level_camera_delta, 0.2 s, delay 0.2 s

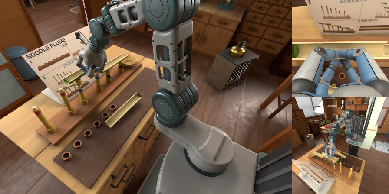R -241 479 586, -42 89 18, 89 37 26, 6, tips 0 -12 156, 12 0 156, 0 13 157, -13 0 157. Base. Camera 694, 5 74 67, 100 -6 0

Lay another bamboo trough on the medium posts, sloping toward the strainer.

R500506499501500504494t500519487i471500480m500469478r530500479 B500500500
